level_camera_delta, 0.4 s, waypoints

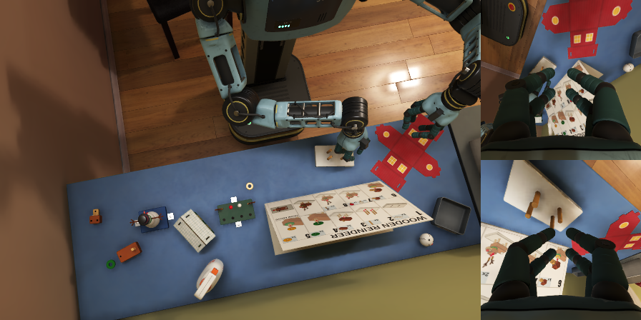R 359 1040 221, 26 93 -25, 76 -3 65, 15, tips 18 -16 131, 19 15 131, -19 15 131, -19 -15 131. L 493 901 262, -18 96 -20, 68 -3 -74, 17, tips 18 17 131, 19 -16 131, -19 -17 131, -19 16 131. Base. Camera 1869, 0 98 18, 100 0 0

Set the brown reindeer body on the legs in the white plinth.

R491497497501502500524t500484500i500516500m500516500r500484500 L500500500500500500499i500500500m500500500r500501500 B500500500
